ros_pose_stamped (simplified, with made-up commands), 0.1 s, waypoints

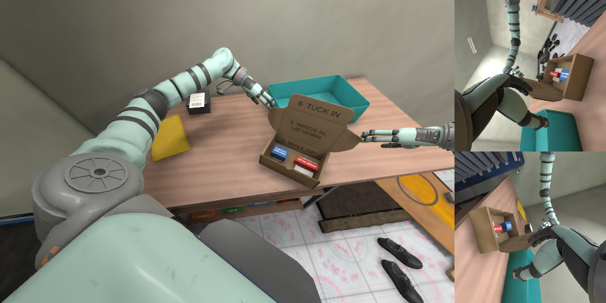R 579 -156 980, 32 44 -84, -38 87 31, 60, tips 13 3 104, 18 75 106, 4 76 105. L 578 207 981, 34 -43 -84, 36 88 -31, 60, tips 13 -3 105, 18 -75 105, 4 -76 105. Base. Head 33 50. Camera 119 42 1364, 45 35 -82, 54 -84 -7
right_pose: {position: {x: 0.5789, y: -0.1559, z: 0.9796}, orientation: {x: -0.159, y: 0.947, z: 0.197, w: 0.200}}
right_gripper: {position: 0.0602}
right_thumb: {thumb_x: 0.0132, thumb_y: 0.0027, thumb_z: 0.1044}
right_index: {index_x: 0.0178, index_y: 0.0754, index_z: 0.1056}
right_middle: {middle_x: 0.0036, middle_y: 0.0755, middle_z: 0.1051}
left_pose: {position: {x: 0.5781, y: 0.2071, z: 0.9812}, orientation: {x: 0.145, y: 0.947, z: -0.194, w: 0.210}}
left_gripper: {position: 0.0600}
left_thumb: {thumb_x: 0.0127, thumb_y: -0.0028, thumb_z: 0.1045}
left_index: {index_x: 0.0182, index_y: -0.0751, index_z: 0.1053}
left_middle: {middle_x: 0.0037, middle_y: -0.0757, middle_z: 0.1052}
base: {forward: 0.0000, left: 0.0000, turn_left: 0.000}
head: {pan: 0.578, tilt: 0.868}

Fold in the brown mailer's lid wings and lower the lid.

right_pose: {position: {x: 0.5765, y: -0.1495, z: 0.9764}, orientation: {x: -0.167, y: 0.940, z: 0.210, w: 0.211}}
right_gripper: {position: 0.0535}
right_thumb: {thumb_x: 0.0132, thumb_y: 0.0087, thumb_z: 0.1044}
right_index: {index_x: 0.0178, index_y: 0.0714, index_z: 0.1056}
right_middle: {middle_x: 0.0036, middle_y: 0.0706, middle_z: 0.1051}
left_pose: {position: {x: 0.5767, y: 0.2016, z: 0.9779}, orientation: {x: 0.165, y: 0.939, z: -0.211, w: 0.216}}
left_gripper: {position: 0.0536}
left_thumb: {thumb_x: 0.0127, thumb_y: -0.0078, thumb_z: 0.1045}
left_index: {index_x: 0.0182, index_y: -0.0701, index_z: 0.1053}
left_middle: {middle_x: 0.0037, middle_y: -0.0707, middle_z: 0.1052}
base: {forward: 0.0000, left: 0.0000, turn_left: 0.001}
head: {pan: 0.576, tilt: 0.868}
